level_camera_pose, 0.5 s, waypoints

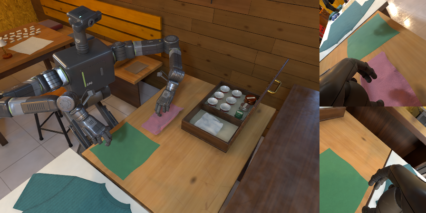R -268 735 612, 2 100 5, 85 1 -52, 44, tips 15 17 124, 24 76 126, 6 76 125, -10 40 66, -22 39 59. L -2 845 908, 0 100 0, 62 0 79, 46, tips 15 -16 124, 24 -77 125, 6 -77 125, -10 -40 66, -21 -39 59. Base. Camera 899, -2 67 75, 100 2 0
R433684403502600505585501448044t500500500i500500500m500500500r500500500l500500500 L499711477500600500562500579046t500500500i500500500m500500500r500500500l500500500 B500500500

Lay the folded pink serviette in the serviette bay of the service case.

Ri499501500l500500499 L500721477500600500562500579046l500500499
